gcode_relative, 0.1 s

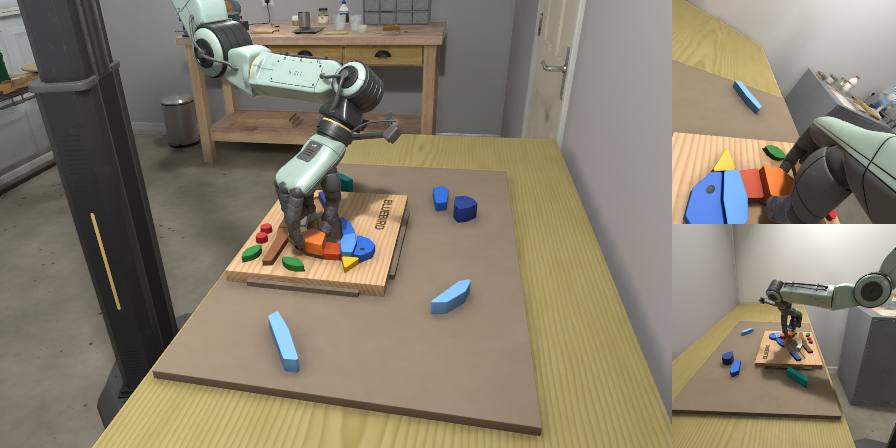R 389 -469 69, -3 -2 -100, -81 -58 4, 22, tips 20 27 149, 20 82 150, 8 53 76, -13 51 68. Base. Camera 390 -1269 509, 5 88 -47, 100 -7 -4

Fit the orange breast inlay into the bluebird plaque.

G91 G1 X0.3 Y0.1 Z-2.7 A0.0 B0.0 C0.0 S6.3
